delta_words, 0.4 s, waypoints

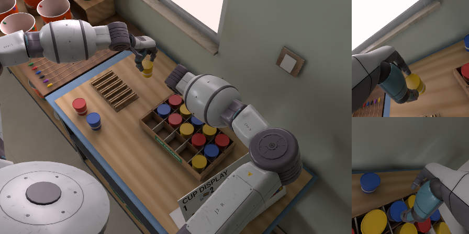R 149 1044 694, -1 100 -2, 100 1 -6, 48, tips 21 11 153, 22 105 155, 9 54 92. L -102 994 922, 0 100 2, -61 1 -79, 31, tips 22 -22 153, 22 -92 155, 9 -56 80. Camera 1169, 2 84 54, 100 -2 0

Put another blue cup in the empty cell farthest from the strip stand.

R right 20 down 16 away 122 tipaway 1 ccw 8t501500500i500500500m500500500 L right 15 down 2 near 123 tipnear 1 cw 25 close 15t501494499i501506499m500500500
